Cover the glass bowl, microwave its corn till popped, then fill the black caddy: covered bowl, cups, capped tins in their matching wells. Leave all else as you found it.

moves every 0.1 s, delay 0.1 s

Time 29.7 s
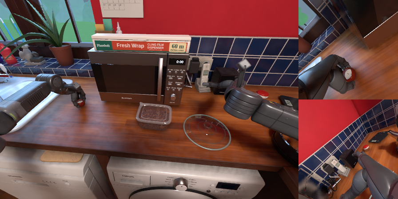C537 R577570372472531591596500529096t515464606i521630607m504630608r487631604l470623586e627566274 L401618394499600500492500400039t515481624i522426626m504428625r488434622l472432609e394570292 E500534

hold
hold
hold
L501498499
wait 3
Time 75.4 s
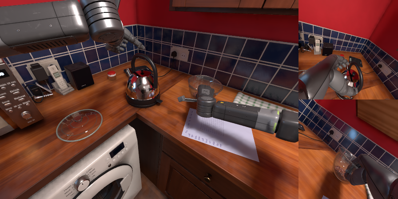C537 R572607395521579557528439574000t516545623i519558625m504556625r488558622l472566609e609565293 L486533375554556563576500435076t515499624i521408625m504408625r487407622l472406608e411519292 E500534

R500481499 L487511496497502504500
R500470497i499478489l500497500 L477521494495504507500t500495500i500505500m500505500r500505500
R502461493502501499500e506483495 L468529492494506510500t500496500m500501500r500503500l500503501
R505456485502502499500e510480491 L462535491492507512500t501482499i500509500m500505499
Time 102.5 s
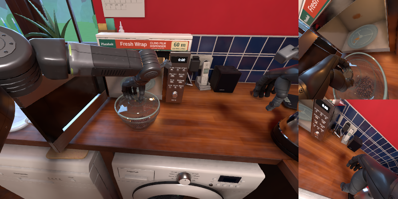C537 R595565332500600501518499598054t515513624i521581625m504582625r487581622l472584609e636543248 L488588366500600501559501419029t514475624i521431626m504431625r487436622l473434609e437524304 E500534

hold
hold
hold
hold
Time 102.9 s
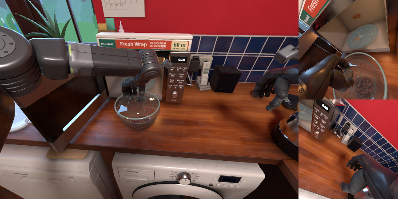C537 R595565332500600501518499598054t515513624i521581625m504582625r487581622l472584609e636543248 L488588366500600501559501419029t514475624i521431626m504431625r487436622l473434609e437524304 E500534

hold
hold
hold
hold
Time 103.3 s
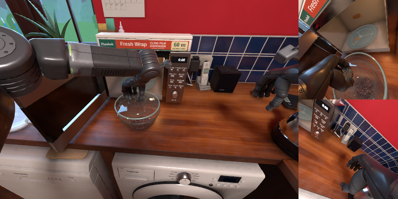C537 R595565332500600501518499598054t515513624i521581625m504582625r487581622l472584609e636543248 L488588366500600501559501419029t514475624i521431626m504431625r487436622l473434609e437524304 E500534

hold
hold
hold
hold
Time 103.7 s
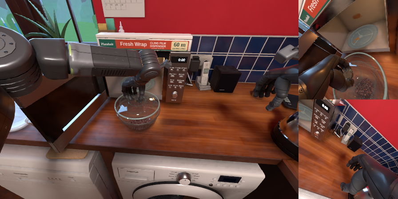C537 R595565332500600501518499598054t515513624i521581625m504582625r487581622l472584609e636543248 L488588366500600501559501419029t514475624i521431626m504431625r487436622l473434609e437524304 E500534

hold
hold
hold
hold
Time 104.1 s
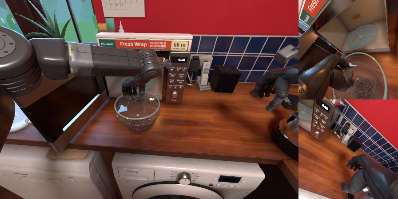C537 R595565332500600501518499598054t515513624i521581625m504582625r487581622l472584609e636543248 L488588366500600501559501419029t514475624i521431626m504431625r487436622l473434609e437524304 E500534

hold
hold
hold
hold
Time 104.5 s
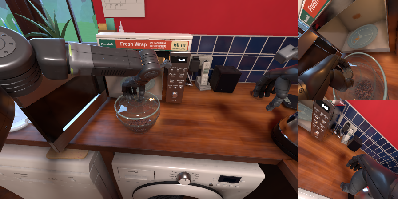C537 R595565332500600501518499598054t515513624i521581625m504582625r487581622l472584609e636543248 L488588366500600501559501419029t514475624i521431626m504431625r487436622l473434609e437524304 E500534

hold
hold
hold
hold
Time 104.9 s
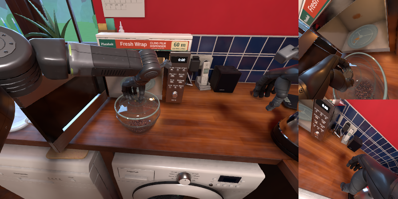C537 R595565332500600501518499598054t515513624i521581625m504582625r487581622l472584609e636543248 L488588366500600501559501419029t514475624i521431626m504431625r487436622l473434609e437524304 E500534

hold
hold
hold
hold
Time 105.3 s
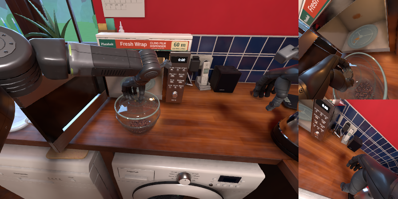C537 R595565332500600501518499598054t515513624i521581625m504582625r487581622l472584609e636543248 L488588366500600501559501419029t514475624i521431626m504431625r487436622l473434609e437524304 E500534

Lt503478493
hold
hold
hold
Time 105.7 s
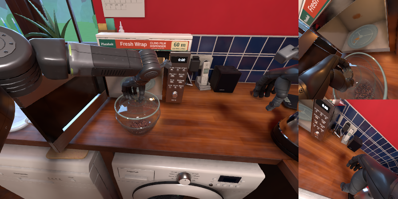C537 R595565332500600501518499598054t515513624i521581625m504582625r487581622l472584609e636543248 L488588366500600501559501419029t515475624i521431626m504431625r487436622l473434609e437524304 E500534

hold
hold
hold
hold
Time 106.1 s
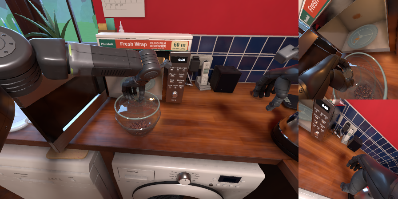C537 R595565332500600501518499598054t515513624i521581625m504582625r487581622l472584609e636543248 L488588366500600501559501419029t515475624i521431626m504431625r487436622l473434609e437524304 E500534

hold
hold
hold
hold
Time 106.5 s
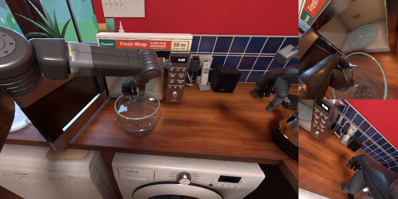C537 R595565332500600501518499598054t515513624i521581625m504582625r487581622l472584609e636543248 L488588366500600501559501419029t515475624i521431626m504431625r487436622l473434609e437524304 E500534

hold
hold
hold
hold
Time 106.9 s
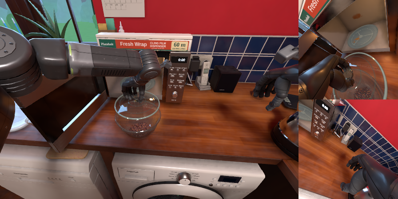C537 R595565332500600501518499598054t515513624i521581625m504582625r487581622l472584609e636543248 L488588366500600501559501419029t515475624i521431626m504431625r487436622l473434609e437524304 E500534

hold
hold
hold
hold
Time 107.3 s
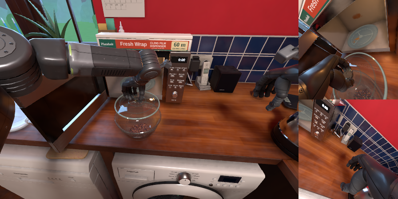C537 R595565332500600501518499598054t515513624i521581625m504582625r487581622l472584609e636543248 L488588366500600501559501419029t515474624i521431626m504431625r487436622l473434609e437524304 E500534

L499493499
L499486499
L499480500e504490496
L499480499
L499487498
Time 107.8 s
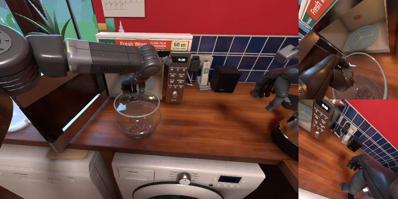C537 R595565332500600500518500598054t515513624i521581625m504582625r487581622l472584609e636543248 L488584366500600500559500420029t515475624i521431626m504431625r487436622l473434609e438521302 E500534

L499494499
hold
hold
L500499490
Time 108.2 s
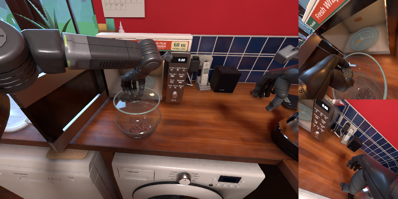C537 R595565332500600501518499598054t515513624i521581625m504582625r487581622l472584609e636543248 L488582366500600500559500419029t515475624i521431626m504431625r487436622l473434609e438521302 E500534

L501499481
L501499475
L501500473
L502500472499500500500e496492495
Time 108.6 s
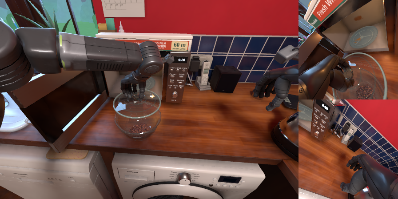C537 R595565332500600501518499598054t515513624i521581625m504582625r487581622l472584609e636543248 L489583359500600501559501419029t515475624i521431626m504431625r487436622l473434609e435519300 E500534

L502501473e498492495
L501500477e497493495
L500500482e499496497
L500498490
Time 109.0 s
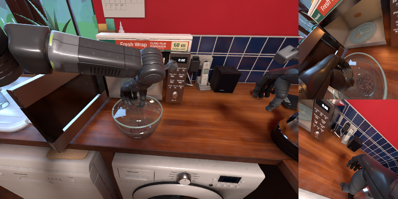C537 R595565332500600500518500598054t515513624i521581625m504582625r487581622l472584609e636543248 L490583348500600500559500419029t515475624i521431626m504431625r487436622l473434609e434516299 E500534

Lt501479494
hold
hold
hold
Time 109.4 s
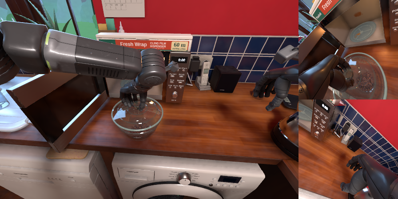C537 R595565332500600501518499598054t515513624i521581625m504582625r487581622l472584609e636543248 L490583347500600500559500419029t514475624i521431626m504431625r487436622l473434609e434516298 E500534

L499505498
L499511498
L499512498
L499508499
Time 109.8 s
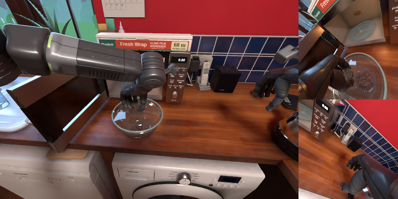C537 R595565332500600501518499598054t515513624i521581625m504582625r487581622l472584609e636543248 L491587347500600499559500419029t514475624i521431626m504431625r487436622l473434609e434517300 E500534

hold
L499500498
hold
hold
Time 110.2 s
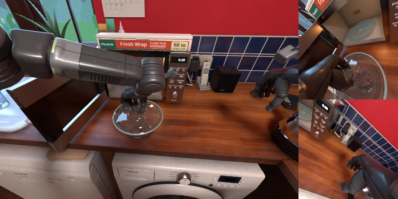C537 R595565332500600501518499598054t515513624i521581625m504582625r487581622l472584609e636543248 L491588347500600500559500419029t514475624i521431626m504431625r487436622l473434609e434518300 E500534

L499500499t502483496i499511497m501506498
Lt501494499i500504499m500502499
Lt500501500i500499500m500499500r500499500l500499500
Lt500501500i500498500m500498500r500498500l500498500
Lt500501500i500498500m500498500r500497500l500497500
Lt500502500i500498500m500497500r500497500l500497500
Lt500506500i500494500m500494500r500493500l500493500
Lt501511500i500487500m500487500r500485500l500486500
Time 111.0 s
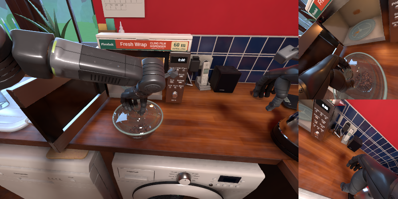C537 R595565332500600501518499598054t515513624i521581625m504582625r487581622l472584609e636543248 L491589347500600500559500419035t514478624i521428625m504428625r487433622l473431609e434518300 E500534

Lt501515500i500481499m500485500r500484500l500481500
Lt501513500i500486499m500487500r500485500l500483499
Li500493500m500493500r500489500
Lt500504500i500499500
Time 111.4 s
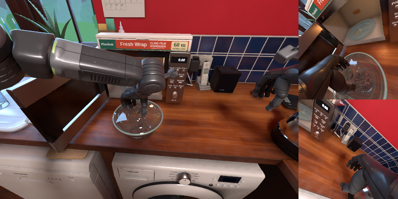C537 R595565332500600501518499598054t515513624i521581625m504582625r487581622l472584609e636543248 L491589347500600500559500419067t515493624i521410625m504412625r487415622l472410609e434518300 E500534

hold
Li500501500
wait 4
L499498499
L499491499
L499483499
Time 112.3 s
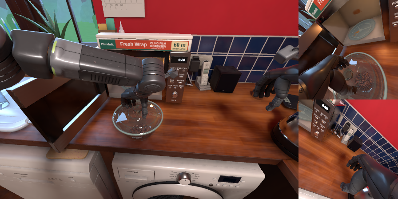C537 R595565332500600501518499598054t515513624i521581625m504582625r487581622l472584609e636543248 L491588347500600499559500419070t515496624i521411625m504410625r487410622l472409608e434518300 E500534

L498477499
L498474499e500488492
L499477499
L499483499
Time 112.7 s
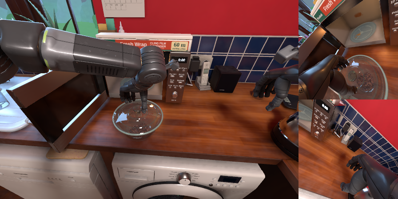C537 R595565332500600500518499598054t515513624i521581625m504582625r487581622l472584609e636543248 L490579347500600500559500420070t515496624i521411625m504410625r487410622l472409608e433513297 E500534

hold
L499497500
L499499500
hold
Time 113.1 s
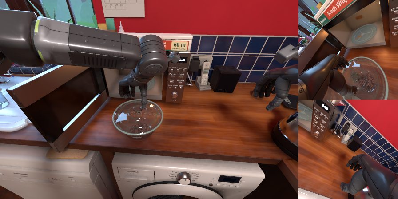C537 R595565332500600501518499598054t515513624i521581625m504582625r487581622l472584609e636543248 L490576347500600500559500419070t515496624i521411625m504410625r487410622l472409608e433513297 E500534

B499500500
B491500500
B477500499
B464499499
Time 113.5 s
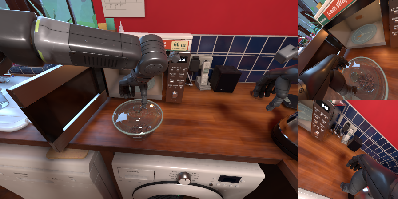C537 R595566332500600500518500598054t515513624i521581625m504582625r487581622l472584609e636543244 L491577347500600499559499419070t515496624i521411625m504410625r487410622l472409608e433513293 E500534

B461499498
B469499499
B485500499
hold
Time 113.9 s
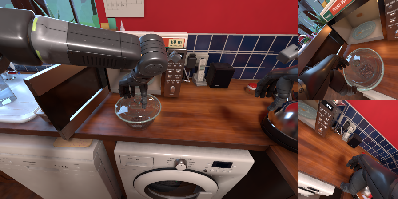C536 R595564332500600502518498598054t515513624i521581625m504582625r487581622l472584609e635543251 L491575348500600501559501419070t515496624i521411625m504410625r487410622l472409608e433513300 E500534

hold
hold
hold
hold
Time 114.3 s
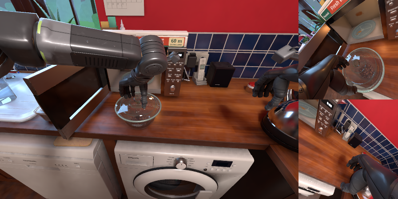C537 R595566332500600500518500598054t515513624i521581625m504582625r487581622l472584609e636543246 L491577347500600499559499420070t515496624i521411625m504410625r487410622l472409608e434513295 E500534

hold
hold
hold
hold
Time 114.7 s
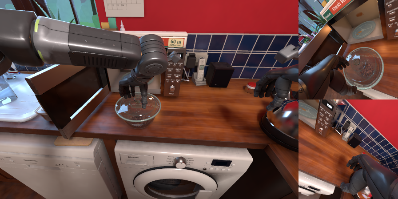C537 R595565332500600501518499598054t515513624i521581625m504582625r487581622l472584609e636543249 L490576347500600500559500419070t515496624i521411625m504410625r487410622l472409608e433513297 E500534

hold
R493503507502501503500t500494500i500505500m500505500r500506500l500505500 L495491498502500497500t500505500i500495500m500495500r500495500l500495498
R487508516503502506500t500489500i500511500m500511500r500511500l500507499 L490483497505500493500t500511500i500490500m500489500r500489500l500491496
R479514527505504510500t500484500i500516500m500515500r500516500l500511497 L484476497508500489500t500515499i500488500m500485500r500484500l500488494
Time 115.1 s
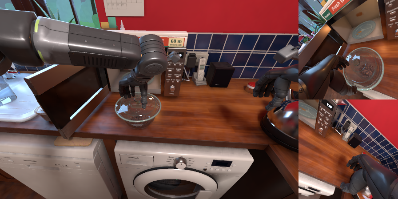C537 R593566334497600502519499598059t515510624i521584625m504584625r487584622l472587609e635543250 L489574347502600501559500419075t515498624i521408625m504408625r487408622l472406607e429512295 E500534

R474517534506504513500t500482500i500516500m501517500r500517500l500512495 L480475497510500487500t500517496i500483496m500483498r500483497l500489494
R471520537507505515500t500482497i500517497m501517498r500518498l500515492 L476480499511501485500t500516493i500482493m500483494r500486495l500488492
R471522537508506516500t500483494i500516494m500518495r500517495l500516491 L475489500511501484500t501515492i500483491m500486493r500486492l500487490
R469524533508506516500t500484493i500517491m500515493r500516492l499516489e493501519 L472501501510500484500t499511493m500490493l499489491e453515483
